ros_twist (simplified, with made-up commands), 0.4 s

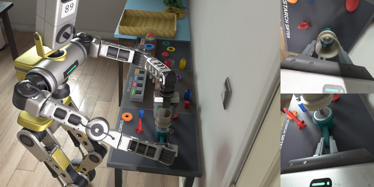R 550 9 28, -24 75 -62, 95 31 0, 15. L 524 92 142, 1 0 -100, 95 32 1, 71. Base. Camera 706 -866 1022, -24 75 -62, 94 34 5

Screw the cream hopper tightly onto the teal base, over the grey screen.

right_twist: {linear: {x: 0.000, y: 0.000, z: 0.000}, angular: {x: 0.00, y: 0.00, z: 0.00}}
right_gripper: {position: 0.000}
left_twist: {linear: {x: -0.002, y: -0.003, z: -0.068}, angular: {x: 0.00, y: 0.00, z: 0.00}}
left_gripper: {position: 0.061}
cmd_vel: {linear: {x: 0.000, y: 0.000}, angular: {z: 0.000}}
